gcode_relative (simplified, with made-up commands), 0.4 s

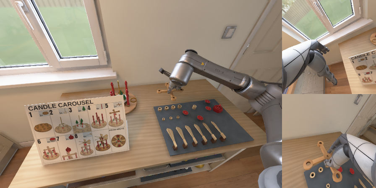R 622 -280 967, 25 15 -96, 63 -78 4, 14, tips 15 30 134, 16 72 136, 7 48 71, -11 46 63. L 455 481 1227, 0 -1 -100, -97 -26 0, 104, tips 9 10 133, 25 -112 135, 6 -113 135, -11 -113 131. Base. Camera 137 -13 1388, 74 -12 -66, -16 -99 0

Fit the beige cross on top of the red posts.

T1 G91 G1 X34.9 Y88.1 Z23.8 A-0.3 B-0.1 C13.1 S0.0
T1 M100 (thumb) 0.1 3.5 -1.0
T1 M100 (index) 0.8 -3.0 -1.0
T1 M100 (middle) 0.0 1.0 -2.2
T1 M100 (ring) -1.0 1.0 -2.2
T2 G91 G1 X0.0 Y0.3 Z-0.1
